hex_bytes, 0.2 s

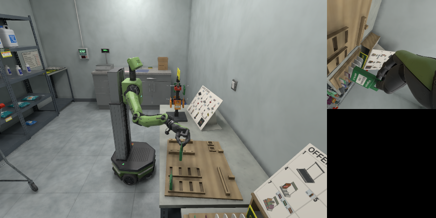R 108 536 728, -12 12 -98, 99 -1 -13, 0, tips 15 38 124, 24 51 125, 6 51 125, -10 43 56. Base. Camera 1579, 0 42 91, 100 -1 0

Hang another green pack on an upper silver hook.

870801810800800800FFF800800800800800800800800800800800800800800800
